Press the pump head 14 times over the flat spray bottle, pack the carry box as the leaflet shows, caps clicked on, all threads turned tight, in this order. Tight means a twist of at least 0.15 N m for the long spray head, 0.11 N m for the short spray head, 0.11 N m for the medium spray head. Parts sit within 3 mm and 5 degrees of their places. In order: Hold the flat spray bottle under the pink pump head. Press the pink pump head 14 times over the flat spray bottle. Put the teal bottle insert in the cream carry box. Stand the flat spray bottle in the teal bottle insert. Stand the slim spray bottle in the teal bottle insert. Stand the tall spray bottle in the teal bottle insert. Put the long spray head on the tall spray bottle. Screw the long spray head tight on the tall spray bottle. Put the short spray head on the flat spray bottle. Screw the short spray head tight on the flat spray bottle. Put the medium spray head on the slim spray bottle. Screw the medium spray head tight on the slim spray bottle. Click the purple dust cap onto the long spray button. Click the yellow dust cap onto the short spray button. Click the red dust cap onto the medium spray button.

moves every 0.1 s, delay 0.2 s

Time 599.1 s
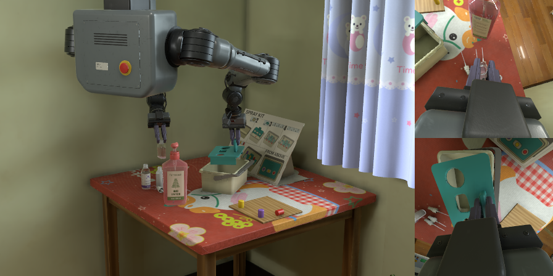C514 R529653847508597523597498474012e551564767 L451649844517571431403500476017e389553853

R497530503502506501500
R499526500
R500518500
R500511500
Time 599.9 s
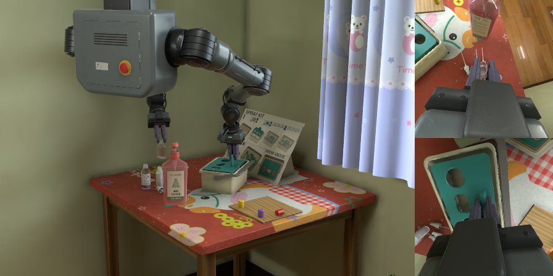C514 R528668848509597524594500465012e545572767 L451649844517571431403500476017e389553853

R500500500
hold
hold
R500511500
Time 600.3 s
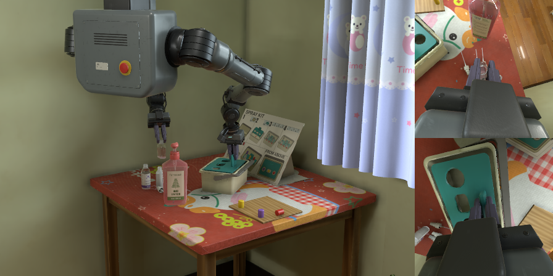C514 R528668848509597524594500465012e545572767 L451649844517571431403500476017e389553853

R500522500e491507504
R500526500
R500524501
R500520500
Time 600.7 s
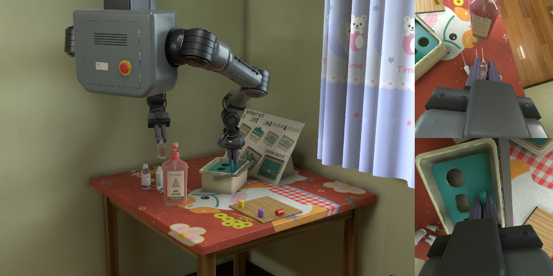C514 R528676848509597524594500465012e542575768 L451649844517571431403500476017e389553853

R500514499
R500507500
hold
hold
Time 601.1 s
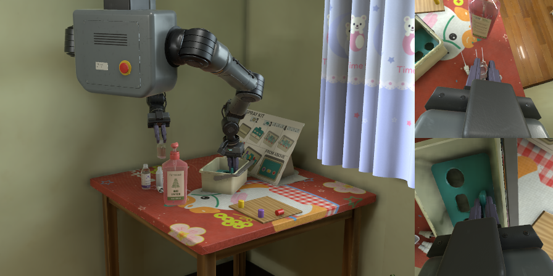C514 R528683848509597524594500465012e539578769 L451649844517571431403500476017e389553853

hold
R501500500500500500518 L508501500502493502500
R500497500 L516502502504486505500
R499484500 L518502503505484506500
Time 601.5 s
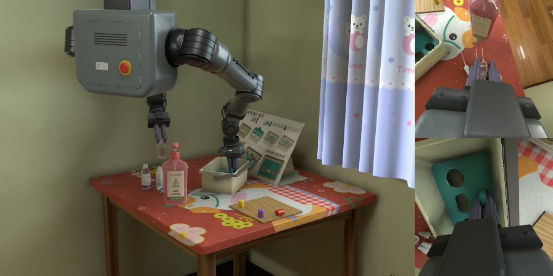C514 R528683848509597524594500465012e538579769 L452649844519572433404499472017e388554853

R500469499 L519501503506484505500
R501464492499500501500 L519501503506483505500
R500467481497500501500e523483490 L518502503505483506500e492502499
R500473469495500502500e524485486 L517502502505483505500
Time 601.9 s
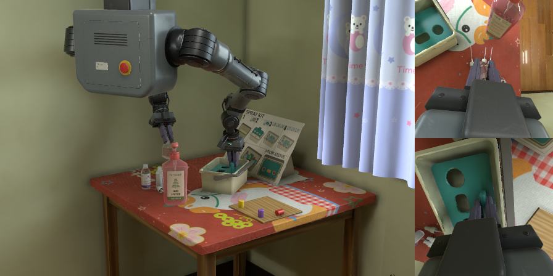C514 R528674848509597524594500465012e542576768 L459649845527578443413495452017e384556853

R500479460493500503500e523490481 L519501503505484505500
R500482455492500503500e522492479 L518501503505483505500
R500483455492500503500e520492479 L518501502505483504500
R500482456492501503500e519490480 L517502503504483503500
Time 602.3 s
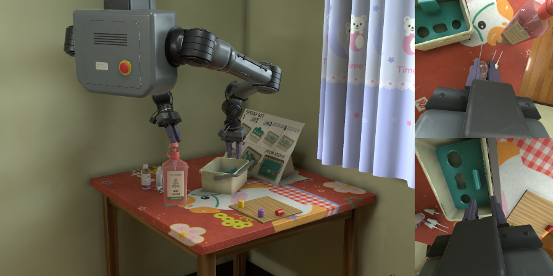C514 R528661831506599515594500465030e555569758 L468650846533585459431493428017e382558852

R500482456492500503500e518482484 L518501503504483502500
R500485460493500503500e517475488 L518501503504483502500
R500487466494500502500e513475492 L518501503504482502500
R500491477495500502500e508482495 L517501503504482501500
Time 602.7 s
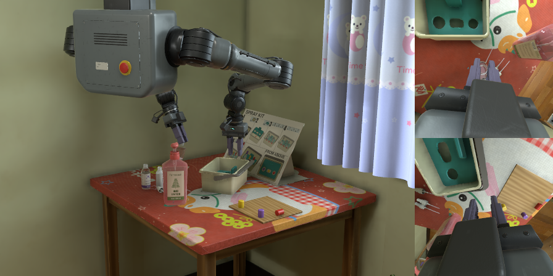C514 R528654812502600505594500465030e564561751 L476651848539589474453495412017e382560852

R499495486e504489498 L517500503503483500500
R499498493 L517501503503483499500
R500499496499500500500 L517501503504482499500
L517501503503482499500
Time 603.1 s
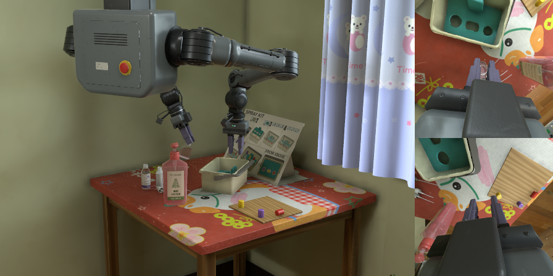C514 R528651805500600501594500465030e566556749 L484651849543590490478500402017e384563851

L517500504503483499500
L518500504503483498500
L518500502503482497500
L517500502503482496500
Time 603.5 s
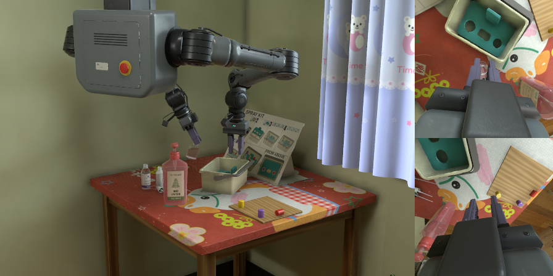C514 R528651805500600500594500465030e566556749 L492652851545589506505504400017e389567850

L517500503503483496500e512508496
L517500503503483495500e512507496
L517500504503483494500
L517500503502483494500
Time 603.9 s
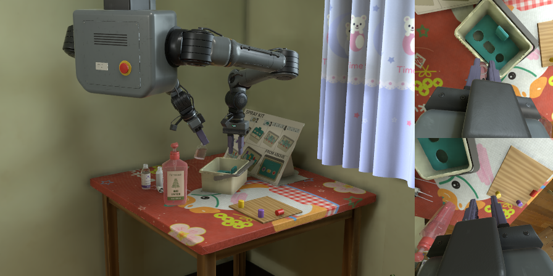C514 R528651805500600500594500465030e566556749 L499652852547585523532507406017e394571848

L517500503502483493500
L517499502503484493500
L516499502503484493500
L516499503503484492500
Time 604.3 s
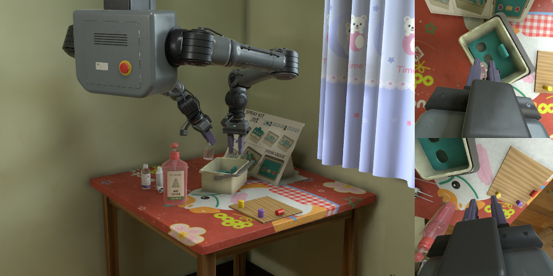C514 R528651805500600500594500465030e566556749 L507652853547580538556506417017e400577844

L516501503503484492500
L515509502502485493500e520508489
L513518502502487494500
L507523502502493497500
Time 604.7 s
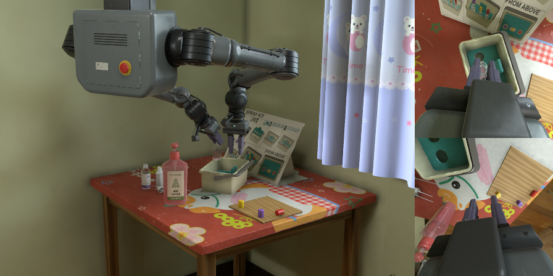C514 R528651805500600500594500465030e566556749 L514653855545573552575501434017e407582839

L502524500501498499500
L499518500
L500511500
L500506500
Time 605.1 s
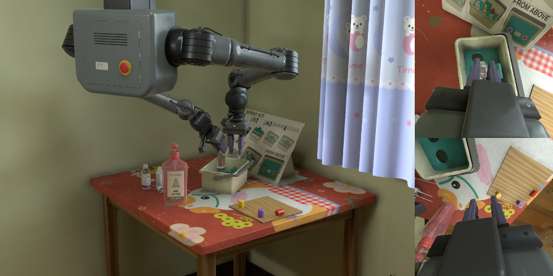C514 R528651805500600500594500465030e566556749 L516662855543570556579500439017e412584836

L500503500
hold
hold
hold
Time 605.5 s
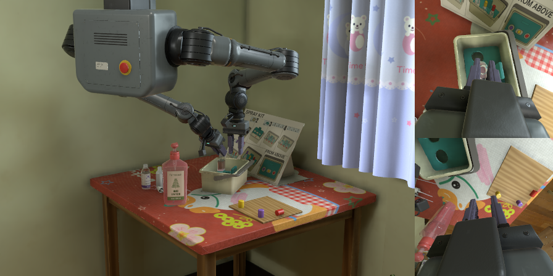C514 R528651805500600500594500465030e566556749 L516665855544570556579500439017e412585835

L500509499500501500500
L501519498
L501520498500501500500e508503495
L500516499500501500500
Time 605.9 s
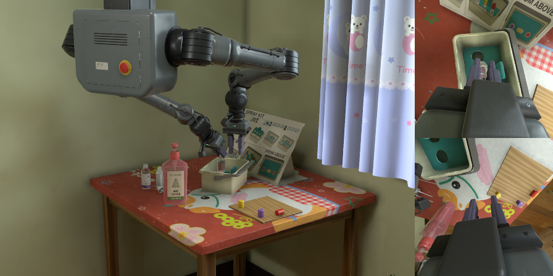C514 R528651805500600500594500465030e566556749 L516667855544571556578500438017e413585835

L500514501
L499517500
L499519500500499500500
L500518501
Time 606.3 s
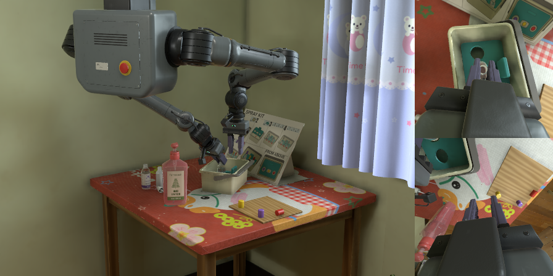C514 R528651805500600500594500465030e566556749 L516676855544571555578500437017e416588831

L500511500500499500500
hold
L500500500
hold
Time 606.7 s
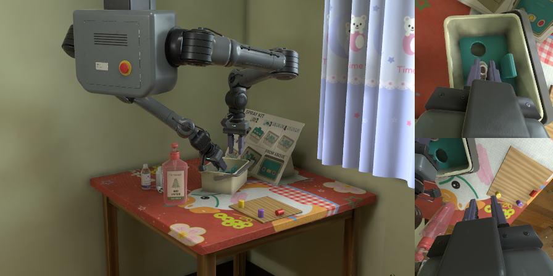C514 R528651805500600500594500465030e566556749 L516681855544570556579500438017e418590829

L500500500500500500515
hold
hold
hold
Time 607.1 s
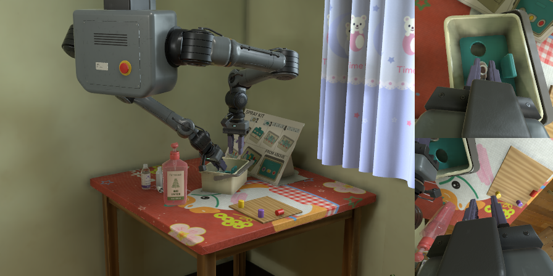C514 R528651805500600500594500465030e566556749 L516681855544570556579500438017e418590829

hold
hold
L500497500
L499482500e494491510
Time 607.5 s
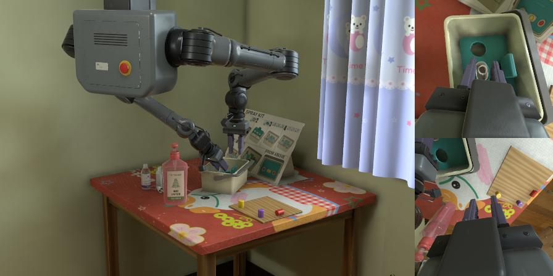C514 R528651805500600500594500465030e566556749 L516681855544570556579500438032e418590829

L495467500499500501500e485487518
L480467499495500504500e471490521
L463474497492500506500e460495519
L453479496490500508500e456499513
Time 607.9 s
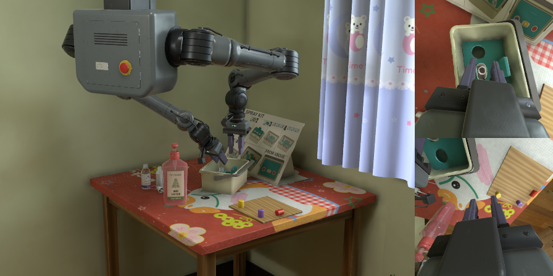C514 R528651805500600500594500465030e566556749 L512670854542573554579500438032e411586835

L450482496489500509500e457502508
L449483496489500509500e462503504
L448484496489500509500e467502502
L448484495489499509500e473498503
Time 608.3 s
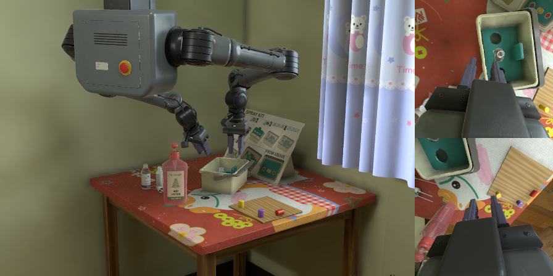C514 R528651805500600500594500465030e566556749 L491661852533585541578500438032e392586839

L448484495489499509500e477493505
L448484495488500510500e479483510
L448484496488500510500e479470516
L448483496489500510500e478461519
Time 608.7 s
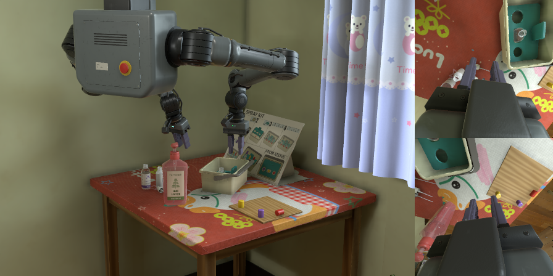C514 R528651805500600500594500465030e566556749 L469654850522594526578499438032e381583842

L450484495489500509500e478462515
L468490496492499506500e486474509
Le497491503
L499501498
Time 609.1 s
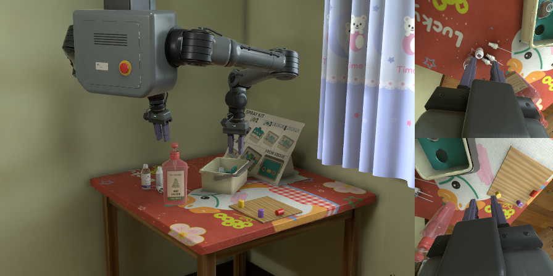C514 R527651805500600500594500465030e566556749 L450647848511599513579500438032e371568848

hold
hold
B503495502
B510485505
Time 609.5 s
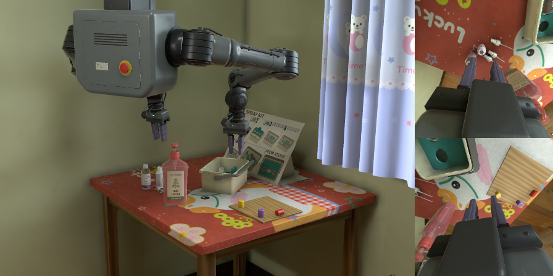C514 R528651805500600500594500465030e566556749 L449647848510599512579500439032e371568848

B517474509
L504499501 B523465513
B527458516
B531453518
